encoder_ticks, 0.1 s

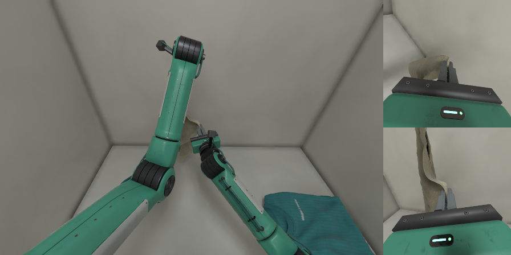R joints 25 9 -37 102 -33 -38 41, 716 -37 1215, 98 20 4, 19 -97 13, 3. L joints 63 -21 -10 77 154 96 -120, 798 41 1413, 76 15 -64, 55 -67 49, 3. Torso joints 860. Base. Head 0 38. Camera 143 -1 1664, 79 0 -62, 0 -100 0
2329,2152,1631,3211,1672,1616,2520,3,2764,1811,1933,2928,3798,3141,683,3,860,0,0,2048,2047,2478

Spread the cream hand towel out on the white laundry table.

2373,2218,1602,3240,1775,1568,2473,0,2732,1821,1914,2962,3788,3097,756,0,861,0,0,2048,2047,2479
